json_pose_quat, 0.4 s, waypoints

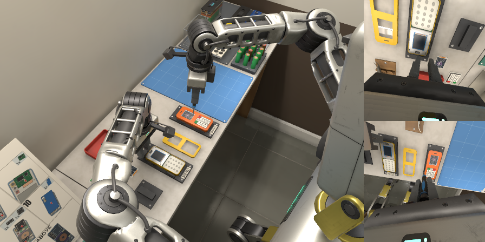R 475 -146 167, 0 1 -100, 56 -83 0, 16. L 514 42 50, 0 0 -100, -18 98 0, 20. Base. Camera 160 307 759, 38 -48 -79, -76 -65 3
{"right": {"position": [0.475, -0.146, 0.167], "rotation": [0.003, -0.957, -0.291, -0.003], "gripper": 0.016}, "left": {"position": [0.514, 0.042, 0.050], "rotation": [0.001, 0.089, -0.996, -0.001], "gripper": 0.020}, "base": [0.000, 0.000, 0.000]}

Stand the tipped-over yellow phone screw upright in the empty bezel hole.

{"right": {"position": [0.478, -0.181, 0.167], "rotation": [-0.001, -0.962, -0.274, 0.000], "gripper": 0.000}, "left": {"position": [0.515, 0.043, 0.050], "rotation": [-0.002, 0.090, -0.996, 0.000]}}
